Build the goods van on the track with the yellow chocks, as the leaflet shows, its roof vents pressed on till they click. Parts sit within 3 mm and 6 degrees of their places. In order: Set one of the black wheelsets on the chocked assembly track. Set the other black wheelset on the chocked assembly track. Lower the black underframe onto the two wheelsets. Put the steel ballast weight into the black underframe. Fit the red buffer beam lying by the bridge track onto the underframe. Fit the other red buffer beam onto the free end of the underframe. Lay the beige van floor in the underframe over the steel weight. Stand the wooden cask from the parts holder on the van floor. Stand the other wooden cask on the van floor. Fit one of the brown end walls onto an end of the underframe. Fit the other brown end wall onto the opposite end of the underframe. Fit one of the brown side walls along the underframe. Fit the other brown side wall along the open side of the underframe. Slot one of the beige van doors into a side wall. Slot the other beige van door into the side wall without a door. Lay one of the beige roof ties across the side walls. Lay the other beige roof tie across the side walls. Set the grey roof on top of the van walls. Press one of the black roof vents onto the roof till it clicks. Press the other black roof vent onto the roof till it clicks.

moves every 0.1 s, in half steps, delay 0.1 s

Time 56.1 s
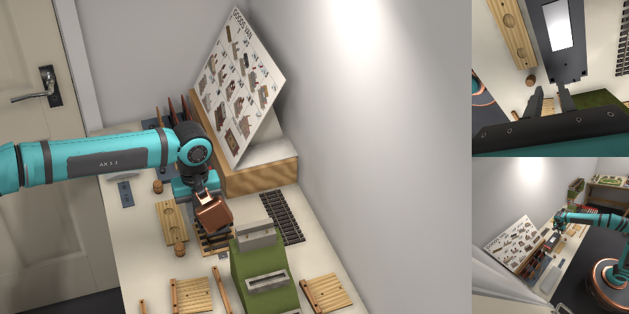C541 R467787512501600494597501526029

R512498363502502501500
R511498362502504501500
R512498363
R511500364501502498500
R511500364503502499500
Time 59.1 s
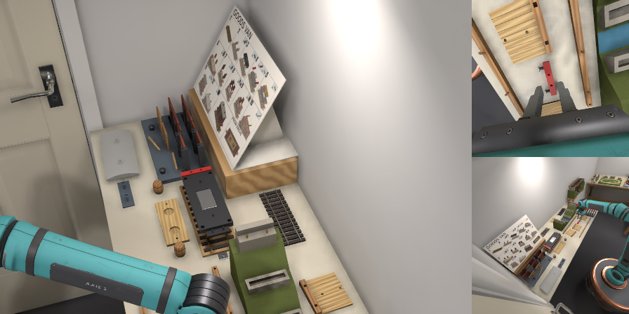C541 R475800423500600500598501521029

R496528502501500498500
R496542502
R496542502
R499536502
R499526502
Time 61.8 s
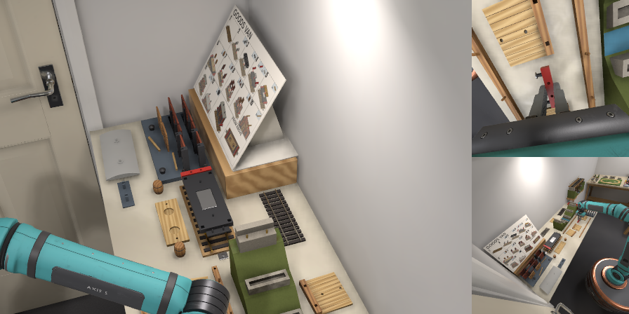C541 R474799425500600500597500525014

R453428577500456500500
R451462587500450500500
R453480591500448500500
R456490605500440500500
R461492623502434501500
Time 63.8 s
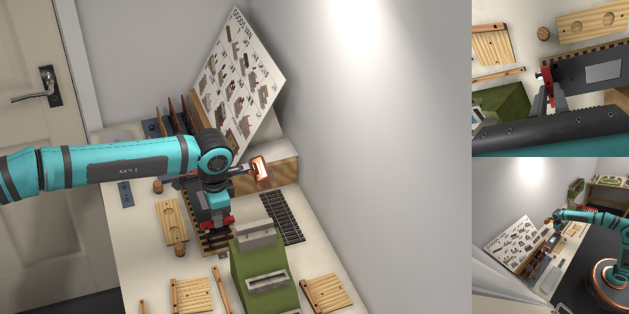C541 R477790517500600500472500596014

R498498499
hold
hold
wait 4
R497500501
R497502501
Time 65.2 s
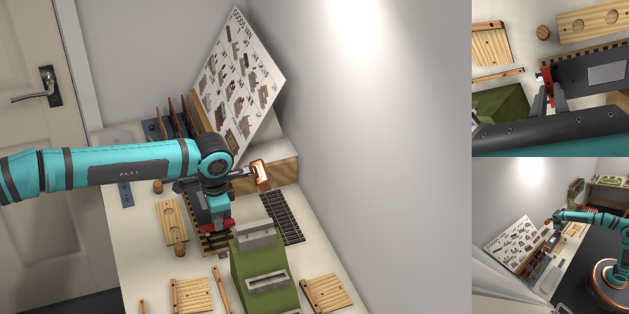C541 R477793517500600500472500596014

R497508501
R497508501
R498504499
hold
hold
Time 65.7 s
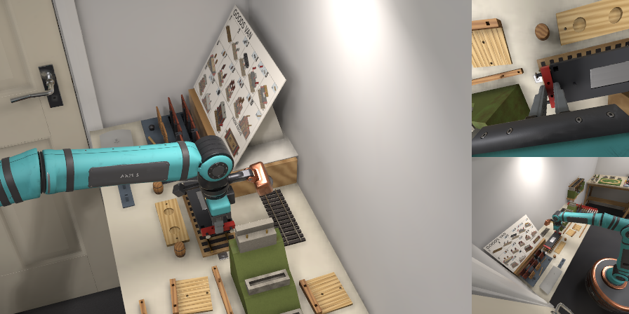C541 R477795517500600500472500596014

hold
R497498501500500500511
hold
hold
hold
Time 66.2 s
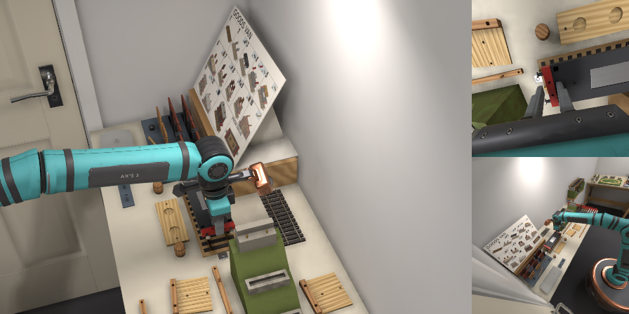C541 R477795517500600500472500596025

R496482502500496500500
R490456505500490500500
R476442515500470500500
R456450528500442500500
R437470543500418500500
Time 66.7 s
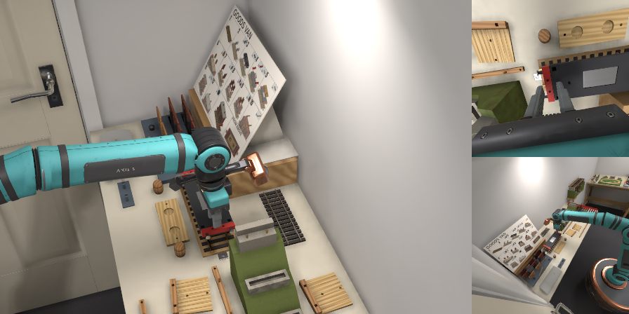C541 R473787519500600500455500590025

R428482549500406500500
R424486551500402500540
R424490548500400500540
R423498550500400500540
R423508550502402501523
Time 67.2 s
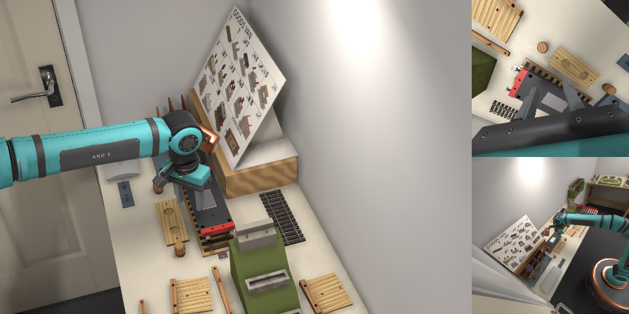C541 R456784531500600499405501532065

R429528547501408503500
R438552541501418503500
R452572531500438500500
R469578518502462501500
R486564507502482501500
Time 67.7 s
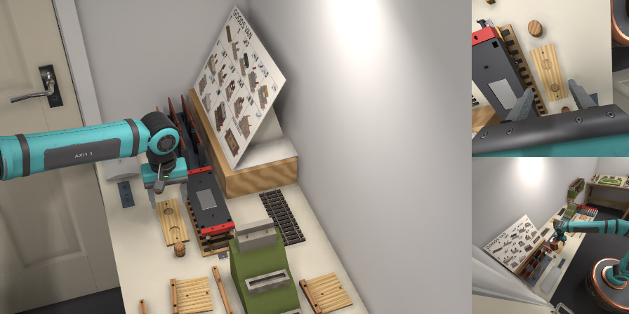C541 R443796539500600500403500474070

R496536502
hold
hold
hold
hold
hold
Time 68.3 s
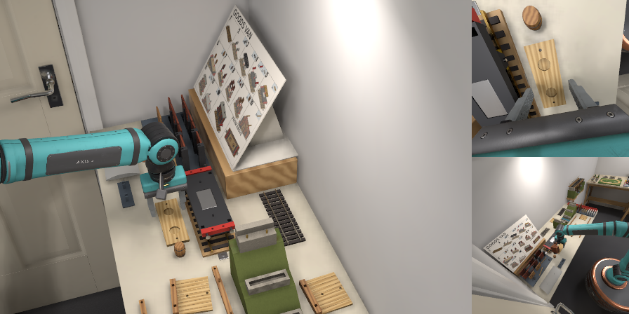C541 R443801540500600500404500472070

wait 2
R503510495
R509524494
R509538494
R504540498
R498536499
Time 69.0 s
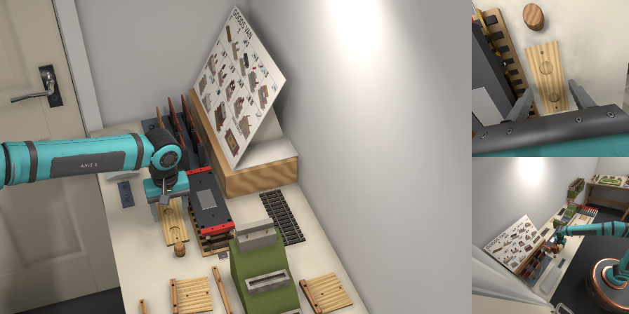C541 R445807539500600500404500472070

R498530499
R498518499
hold
hold
R498496499498500499487
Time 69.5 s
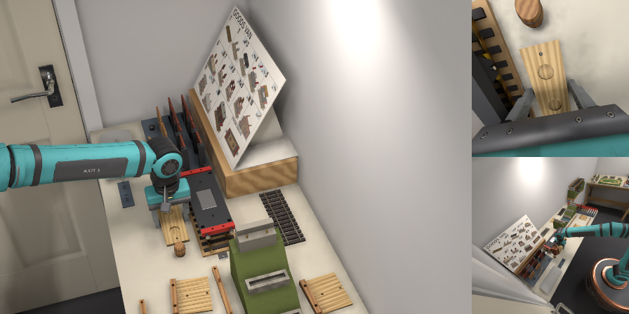C541 R444812539500600500404500472070

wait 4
R498498499500500500494
hold
hold
R498472499
R498444499
R498408499
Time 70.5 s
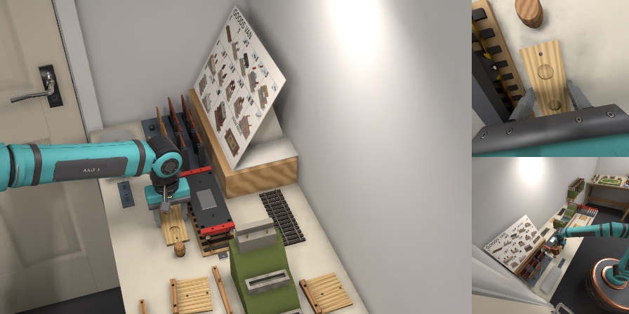C541 R445809539500600499404500472061

R499392497
R502394497
R509410497
R537438502
R566460512
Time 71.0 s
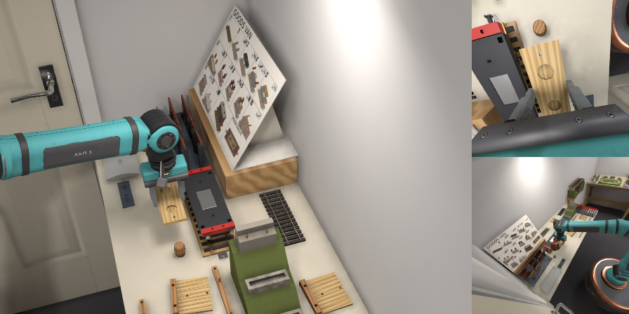C541 R446788539500600500404500472061

R591476518
R597484522
R586494517
R567510514501500498500
R538526508
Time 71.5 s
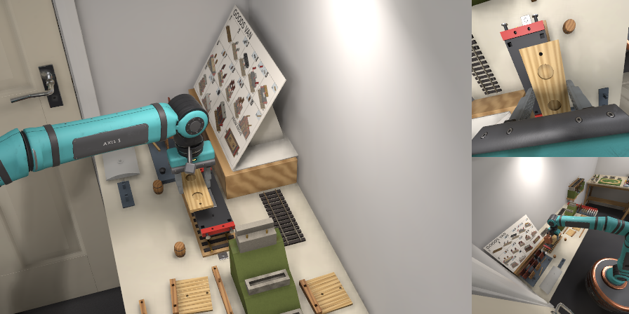C541 R465784543499600499404499472061

R517536504
R502528501
hold
hold
hold
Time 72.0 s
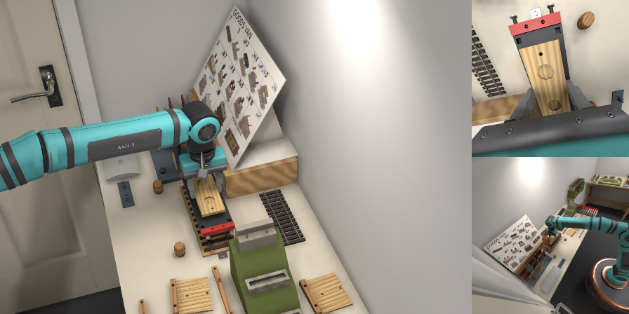C541 R469790544500600500404500472061

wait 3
R498500499
R499504497
R499508497
R499510497502500501500
R498510499
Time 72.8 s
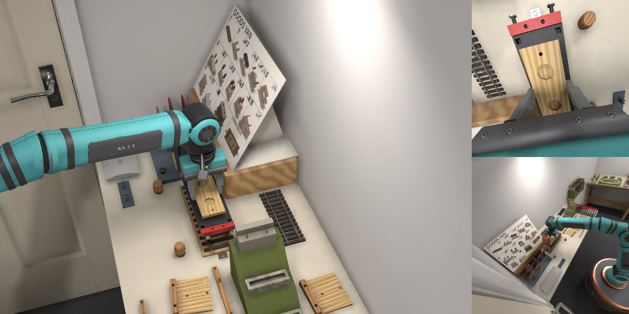C541 R469791544500600500404500472061

R498510499
R498510499
R498510499
R498508499
hold
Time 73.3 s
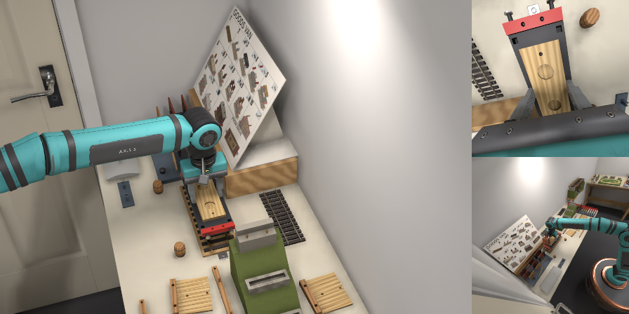C541 R469794543499600500404500472061

hold
hold
R498498499500500500510
hold
hold
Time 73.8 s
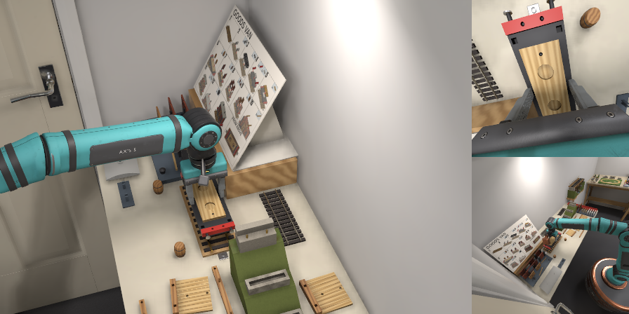C541 R469794543499600500404499472071

hold
R497486501
R496464502
R478448516
R448450536
R418466557
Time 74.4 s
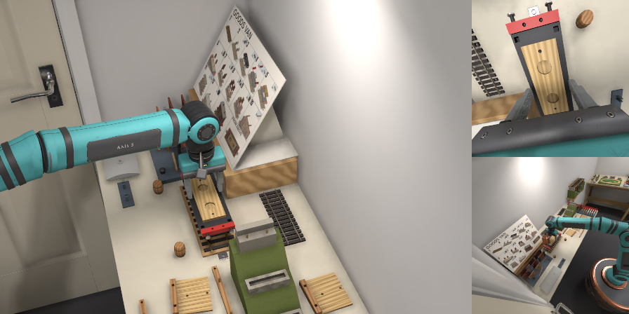C541 R465787546500600500404500472071

R402482568
R396492573500500500474
R396498573
R400510571
R409530563
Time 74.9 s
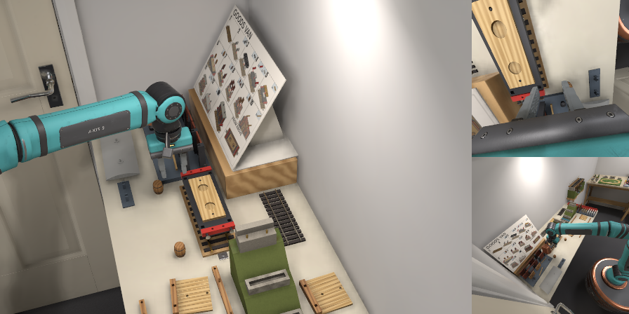C541 R443786562500600499404500472045

R431548548
R458556528
R481548511
R494526501
hold
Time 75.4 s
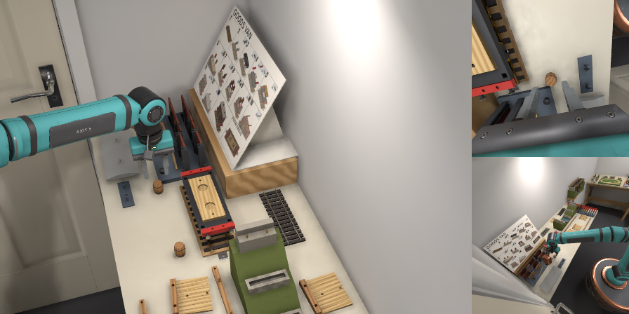C541 R433797569500600500404500472045

hold
hold
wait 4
R498514499
R497532498
R497548498
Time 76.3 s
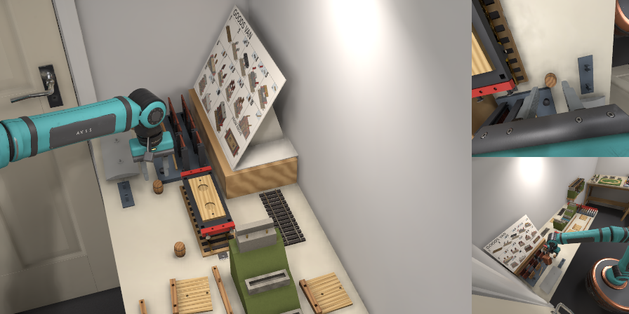C541 R433798569500600500404500472045

R499548497
R499542497
R499532497
R497518498
R498506499501500498500
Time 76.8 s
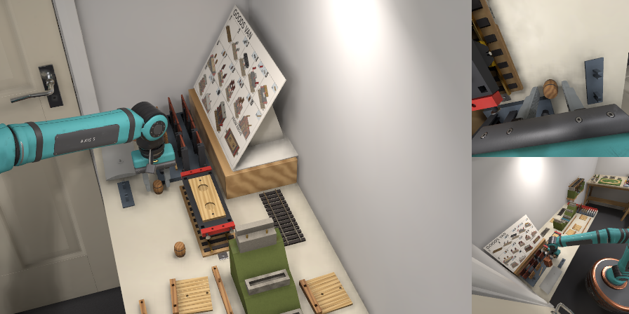C541 R433808569500600500404499472045

hold
hold
hold
R499496497500500500479
hold
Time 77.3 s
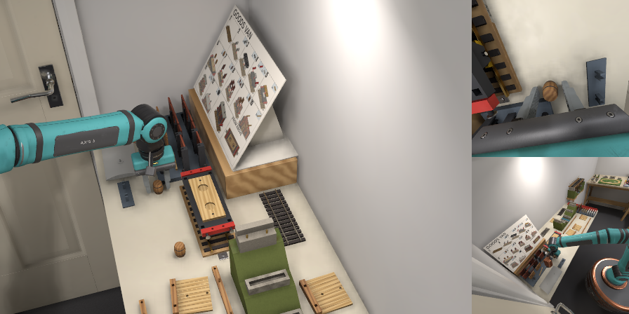C541 R433809569500600500404500472041

hold
R498498499
hold
R498498499500500500494
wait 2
R501472498
R504442498
R516406489
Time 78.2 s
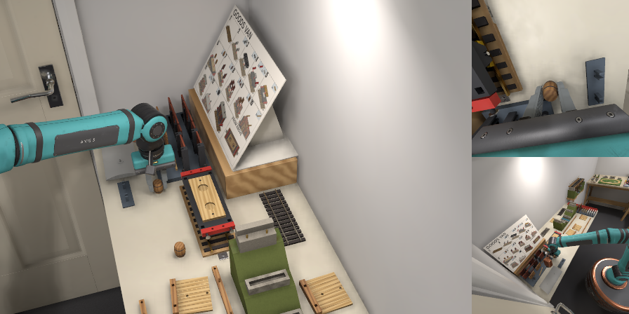C541 R433805569500600500404500472028

R532390480
R559394467
R584412454
R605440444
R614460440
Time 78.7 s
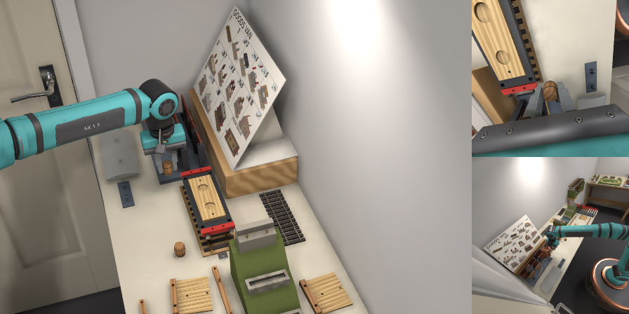C541 R447784562500600500404500472028

R611482443
R597498448
R562522463
R528534482
R505530496
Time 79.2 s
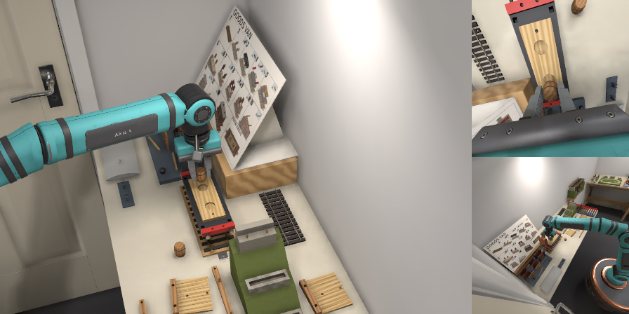C541 R466785552500600500404500472028

R498512499
R498500499
hold
hold
hold
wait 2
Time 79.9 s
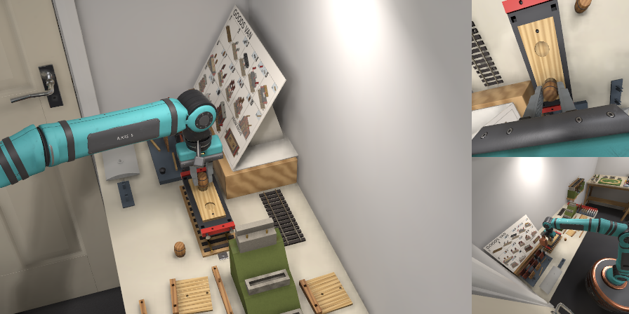C541 R466787552500600500404500472028

R498500499
R498502499
R497506498
R497508498
R498508496
R499508497
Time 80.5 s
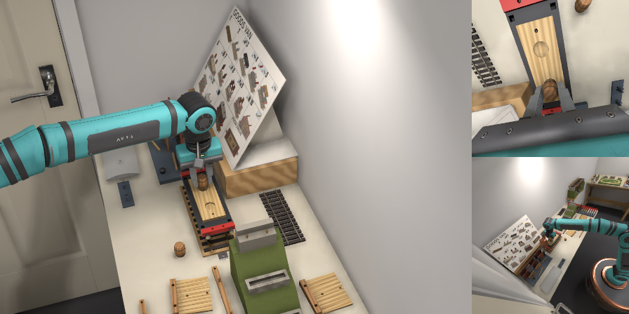C541 R466789552500600500404500472028

R500506500
R500506500
R498504499
R498502499
hold
